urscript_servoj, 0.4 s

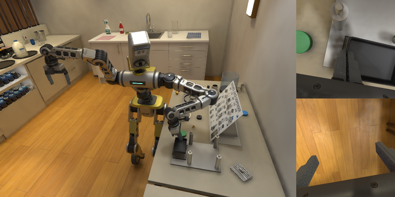R joints 142 -13 98 79 40 104 106, 345 -429 461, 0 0 -100, -10 100 0, 110. L joints 68 70 -83 129 -114 102 149, 324 332 86, -1 34 -94, 100 1 -1, 2. Torso joints 362. Base. Camera 1139 395 941, -80 -25 -55, -25 96 -8
servoj([2.4825, -0.2221, 1.7082, 1.3759, 0.7066, 1.8079, 1.8463]) # right
rq_move(0) # right
servoj([1.1921, 1.2276, -1.4421, 2.2527, -1.9885, 1.7781, 2.5978]) # left
rq_move(251) # left
set_torso([0.362])
set_base([0.000, 0.000, 0.0000])

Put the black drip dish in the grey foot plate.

servoj([1.1396, 1.2123, -1.4716, 2.2265, -2.0532, 1.7246, 2.6081]) # left
rq_move(255) # left
